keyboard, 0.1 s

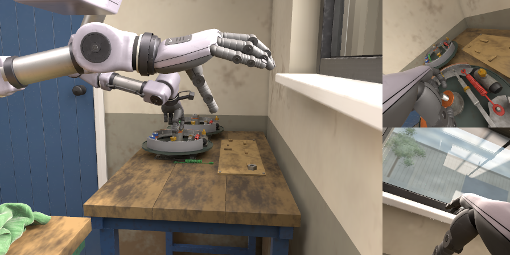R 76 36 574, 72 67 18, 69 -68 -25, 96, tips 15 -12 123, 26 105 124, 5 106 125, -16 106 122, -40 102 103. L -51 265 1290, 0 100 -1, -12 0 -99, 27, tips 16 -18 108, 23 -75 109, 5 -44 74, -11 -40 65, -27 -38 59. Base. Camera 346, 0 19 98, 100 0 0

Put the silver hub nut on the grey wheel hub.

L> d4 r12 s3 e1 x1
